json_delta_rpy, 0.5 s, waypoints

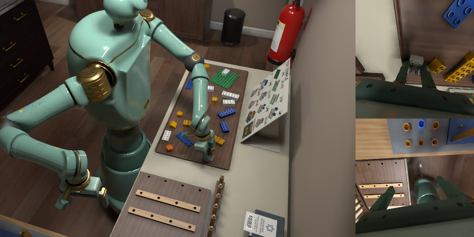R 158 -563 225, 0 0 -100, -99 -17 0, 110. L 485 -115 29, 27 -3 -96, 19 98 2, 31. Base. Camera 546 -927 1091, -18 68 -72, 96 28 2

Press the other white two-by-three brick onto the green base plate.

{"right": {"position": {"x": 0.0, "y": 0.3, "z": 0.2}}, "left": {"position": {"x": -0.7, "y": 1.7, "z": 16.4}, "grip": 0.00}}
